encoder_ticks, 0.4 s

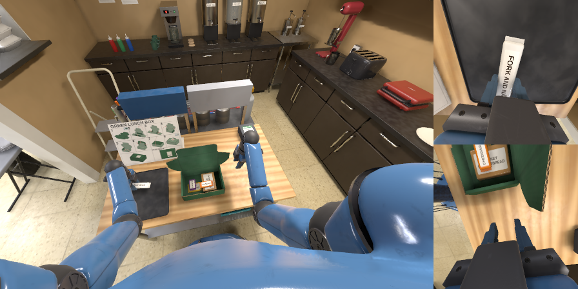R joints 5 12 101 11 -113 -90, 497 -212 164, 1 17 -99, 100 -1 0, 38. L joints 23 21 68 0 -89 -122, 527 406 55, 1 0 -100, -99 16 0, 34. Torso joints 798. Base. Camera 103 -14 896, 60 -12 -79, -19 -98 0
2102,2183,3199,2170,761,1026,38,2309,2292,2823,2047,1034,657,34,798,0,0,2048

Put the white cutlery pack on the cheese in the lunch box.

2103,2182,3200,2171,760,1025,38,2259,2225,2952,2047,970,713,29,798,0,0,2048
